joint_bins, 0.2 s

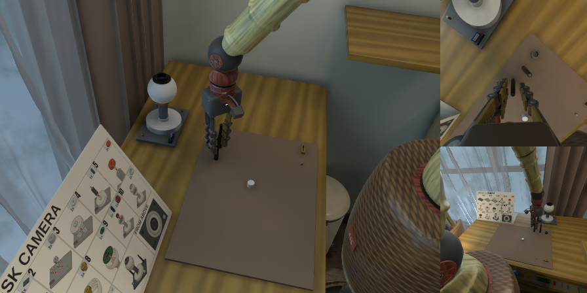R joints 28 18 52 75 0 34 30, 530 -267 74, 0 0 -100, -85 -53 0, 28. Torso joints 272. Camera 541 537 829, -2 -72 -69, -100 -4 6

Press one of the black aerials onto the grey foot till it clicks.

127 127 128 129 126 127 130 0 128
